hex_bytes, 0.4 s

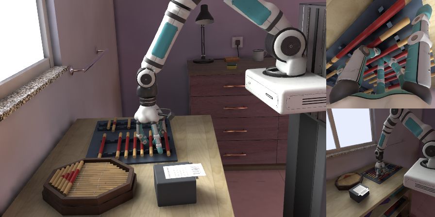R -73 556 1311, 0 100 0, -100 0 -5, 11, tips 0 -14 146, 103 -34 138, 8 11 145, -7 11 146, -107 -35 134. Base. Camera 588, -1 31 95, 100 4 0

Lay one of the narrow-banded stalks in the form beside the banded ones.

80B8026DF800800800FFF8008008007FF80D80880080080080080080081680A81A800800800
